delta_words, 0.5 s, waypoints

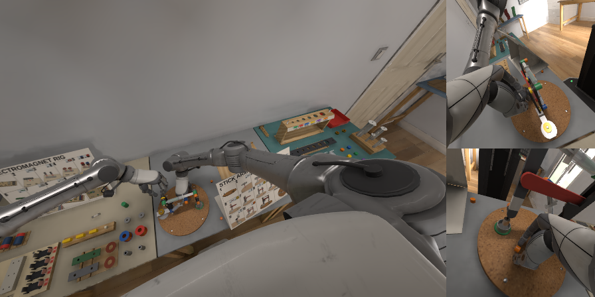R -184 827 304, 14 99 -2, -15 1 -99, 12, tips 15 30 134, 16 70 135, 7 47 80, -11 44 71. L -285 642 247, 8 98 -19, -94 0 -35, 11, tips 16 -37 134, 25 -64 136, 7 -64 135, -11 -65 131. Base. Head -24 52. Camera 857, 0 79 61, 100 0 0

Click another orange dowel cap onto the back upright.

R down 2 tipaway 0 close 7t501505500i500494500m500501500r499500499 L away 1 tipaway 0 open 1t500500500i500500500m500500500r500500500 B500500500
